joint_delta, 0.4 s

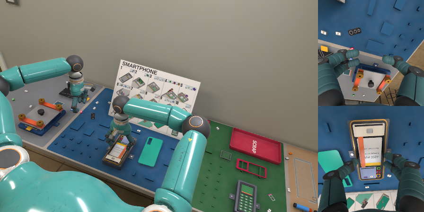R joints 127 34 -85 95 103 -79 -3, 446 63 60, -1 4 -100, 0 100 4, 59, tips 0 -39 146, 12 38 147, -12 38 147. L joints 115 81 -79 92 104 -93 52, 537 323 109, -4 1 -100, -96 -27 4, 47, tips 0 33 130, 12 -32 131, -12 -32 131. Torso joints 379. Base. Camera -161 -262 881, 73 20 -65, 34 -94 9

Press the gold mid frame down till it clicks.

R491491489503481509514499t500500500i500500500m500500500 L500499500499500500499501t500500500i500500501m500500500 B500500500
